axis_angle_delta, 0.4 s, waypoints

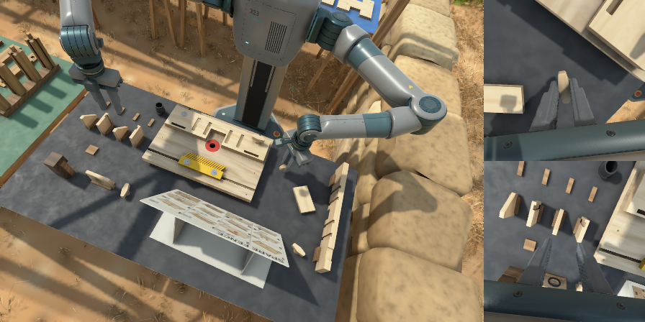R 623 -378 1000, -1 0 -100, -18 98 0, 42. L 498 262 854, 0 0 -100, -73 -69 0, 19. Base. Camera 1047 154 1748, -48 -6 -87, -34 93 13

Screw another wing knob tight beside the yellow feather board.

right position: 0.0 0.0 0.1
left position: 2.6 -4.2 6.3; rotation: -0.02 0.16 -0.99 2.8; gripper: 0.0
base: 0.0 0.0 0.0
